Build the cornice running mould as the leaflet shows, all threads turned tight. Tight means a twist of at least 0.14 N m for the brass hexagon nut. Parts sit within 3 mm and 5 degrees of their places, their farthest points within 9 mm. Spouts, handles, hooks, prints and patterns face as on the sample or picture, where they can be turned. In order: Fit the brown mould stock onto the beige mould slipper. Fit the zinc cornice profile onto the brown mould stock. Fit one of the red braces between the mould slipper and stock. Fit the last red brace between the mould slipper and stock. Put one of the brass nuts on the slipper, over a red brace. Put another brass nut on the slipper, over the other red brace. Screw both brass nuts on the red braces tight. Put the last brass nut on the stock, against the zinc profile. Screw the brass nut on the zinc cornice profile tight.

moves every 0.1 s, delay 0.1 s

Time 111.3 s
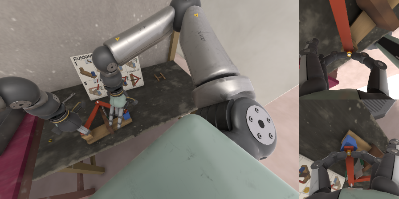C551 R466620323500600500469500405009t500485629i523596635m500512630r477596634e529521350 L421622293500600500592500461007t500513628i523420644m500488630r477422645e393506238

Rt500505497i500499501m500492496r500495504 Lt500493497m500510496
R500500499500497500500t500502499i500499501m500497499r500499501 L500501500500497500500t500497498i500500501m500504498
R500500499500494500500t500499500m500501500r500503498 L500501500500494500500t500501500i500498499m500501500r500500499
R500500499500490500500 L500501499501490500500i500498499m500499500
R500500499500485500500t500499500m500502500 L501501499501484500500t500502500
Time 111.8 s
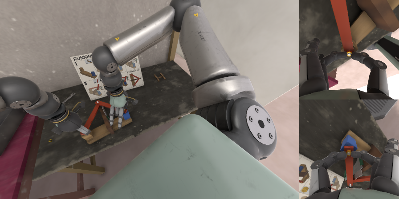C551 R466620323500600500475500403009t500485629i523595636m500512630r477595635e529520350 L420622293500600500594500466008t500514629i523420644m500488630r477423645e392507237

R501500499500472500500t500498500m500502500 L501500499500469500500m500498500
R501499499500456500500t500497500m500503500e499494497 L500500499500453499500t500503500i500497499m500497500r500496499
R501499499500447500500 L500500498500444499500t500504500m500496500r500497499e493510499
R501499499500446500500i500504497m500502500r500503498 L500499498500443500500i500498499
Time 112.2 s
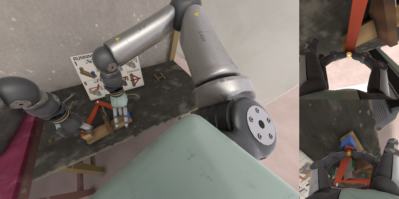C552 R466620322500600500515500401013t500483629i523595636m500514630r477596634e529519349 L421622293500600500600500508012t500515629i523419644m500486630r477422644e390509236

R501499499500446500500i500504496m500502500r500505496 L501499498500443500500t500502500i500497498m500498500r500497498
R501499500500446500500i500504496e498493496 L501500499500442500500i500489493r500489494
R501500500500445499500i500504497r500503497 L501500499500442500500i500487491r500487492
R501499499500445500500 L501499499500443500500i500487491r500484490e495510501
